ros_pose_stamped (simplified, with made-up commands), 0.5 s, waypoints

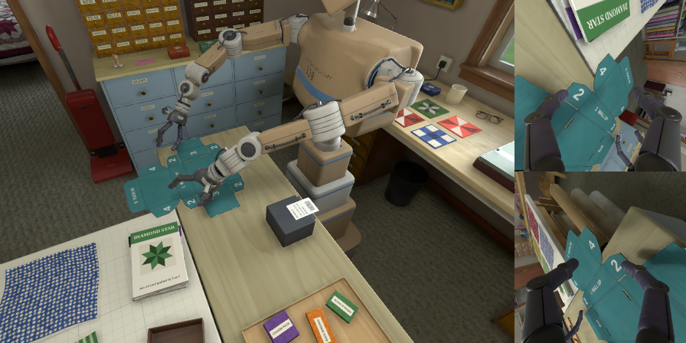R 679 -173 62, 61 35 -71, -61 -35 -71, 65, tips 0 -42 146, 0 41 147. L 680 125 72, 61 -36 -71, 61 -35 71, 99, tips 0 58 146, 0 -58 146. Base. Camera 746 777 781, -32 -64 -70, -90 44 0
right_pose: {position: {x: 0.6787, y: -0.1728, z: 0.0620}, orientation: {x: -0.800, y: 0.463, z: -0.192, w: 0.330}}
right_gripper: {position: 0.0655}
right_thumb: {thumb_x: 0.0000, thumb_y: -0.0415, thumb_z: 0.1463}
right_index: {index_x: 0.0000, index_y: 0.0405, index_z: 0.1466}
left_pose: {position: {x: 0.6805, y: 0.1246, z: 0.0715}, orientation: {x: 0.800, y: 0.463, z: 0.190, w: 0.332}}
left_gripper: {position: 0.0994}
left_thumb: {thumb_x: 0.0000, thumb_y: 0.0584, thumb_z: 0.1458}
left_index: {index_x: 0.0000, index_y: -0.0577, index_z: 0.1464}
base: {forward: 0.0000, left: 0.0000, turn_left: 0.000}

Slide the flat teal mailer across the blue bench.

right_pose: {position: {x: 0.6805, y: -0.1737, z: 0.0620}, orientation: {x: -0.800, y: 0.463, z: -0.192, w: 0.331}}
right_gripper: {position: 0.0652}
right_thumb: {thumb_x: 0.0000, thumb_y: -0.0415, thumb_z: 0.1464}
right_index: {index_x: 0.0000, index_y: 0.0408, index_z: 0.1467}
left_pose: {position: {x: 0.6805, y: 0.1246, z: 0.0735}, orientation: {x: 0.803, y: 0.458, z: 0.188, w: 0.330}}
left_gripper: {position: 0.1011}
left_thumb: {thumb_x: 0.0000, thumb_y: 0.0585, thumb_z: 0.1458}
left_index: {index_x: 0.0000, index_y: -0.0584, index_z: 0.1462}
base: {forward: -0.0001, left: -0.0003, turn_left: 0.000}
